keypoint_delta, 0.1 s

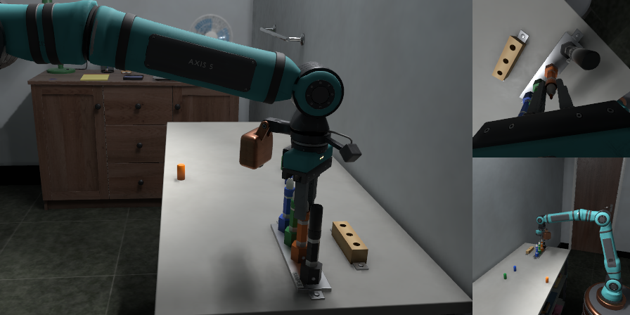R 136 368 807, 0 100 1, -55 1 -84, 22. Camera 478, 1 32 95, 100 -3 0

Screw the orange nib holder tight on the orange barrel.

R500503501510500478490500521
